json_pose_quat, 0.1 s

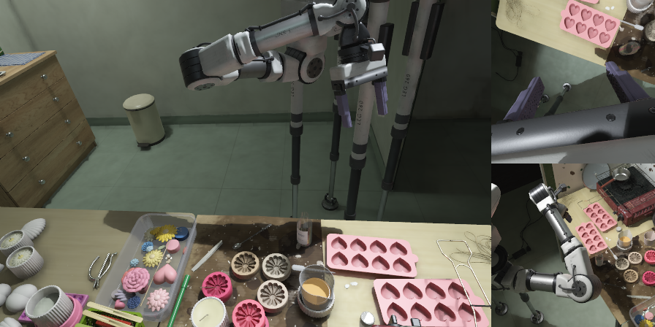R 378 327 311, 8 37 -93, 97 -23 -1, 87. Camera 930 678 682, -42 -67 -61, -79 60 -11
{"arm": {"position": [0.378, 0.327, 0.311], "rotation": [0.122, -0.770, -0.608, -0.150], "gripper": 0.087}}

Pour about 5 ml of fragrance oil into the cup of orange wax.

{"arm": {"position": [0.392, 0.328, 0.290], "rotation": [0.112, -0.817, -0.538, -0.173], "gripper": 0.084}}
